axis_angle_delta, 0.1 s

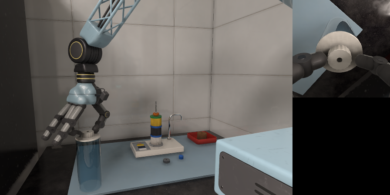R 639 378 205, -2 3 -100, -50 86 4, 44, tips 0 -35 159, 30 121 160, 0 32 161, -30 124 157. Camera -33 414 415, 93 -35 -13, -36 -93 -1

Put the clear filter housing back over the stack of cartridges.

position: 0.0 -0.1 -0.4; rotation: 0.39 -0.91 0.14 0.2; gripper: 3.3; thumb: 0.0 0.4 0.0; index: 0.0 0.3 -0.3; middle: 0.0 -0.6 -0.1; ring: 0.0 0.0 0.0
